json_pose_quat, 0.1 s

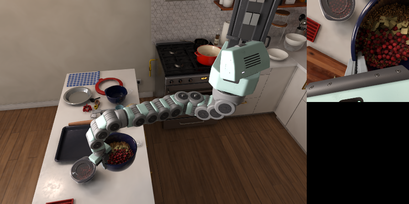R 514 -498 276, -6 2 -100, -98 17 7, 3. Base. Camera 994 34 1337, -67 -33 -66, -44 90 0
{"arm": {"position": [0.514, -0.498, 0.276], "rotation": [0.019, 0.642, -0.766, -0.027], "gripper": 0.003}, "base": [0.000, 0.000, 0.000]}

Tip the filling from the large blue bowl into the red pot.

{"arm": {"position": [0.513, -0.498, 0.279], "rotation": [0.041, 0.641, -0.765, -0.046], "gripper": 0.000}, "base": [-0.001, -0.001, -0.003]}
